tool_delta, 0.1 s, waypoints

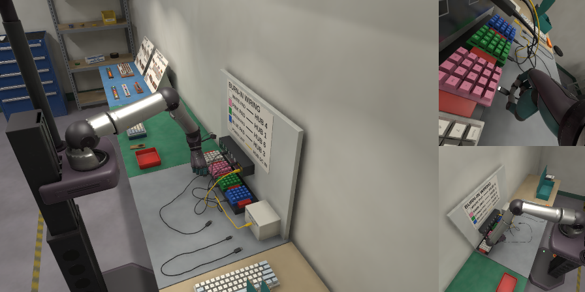R -103 1000 1279, 3 100 1, 25 0 -97, 0, tips 18 38 107, 20 52 109, 6 46 62, -10 43 56, -22 42 51. Base. Camera 1838, -1 54 84, 100 2 0

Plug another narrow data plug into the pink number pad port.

R501503500500499492500t501510495i501490493m500499501r500500500l501500500 B499500500
